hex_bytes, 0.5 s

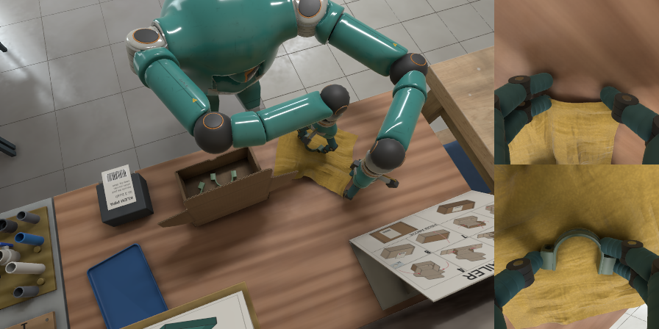R 220 843 400, 1 100 -1, -77 2 64, 58, tips 0 -40 145, 12 29 145, -12 41 146. L 324 850 265, 0 100 1, -52 0 -86, 45, tips 0 31 144, 12 -30 145, -12 -31 145. Base. Camera 1646, 1 93 36, 100 -1 0

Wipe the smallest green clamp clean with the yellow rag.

8456DE6F9800800800A8480081380080082781280082080E8008008008008008009FA800800800800800800800800800800800800
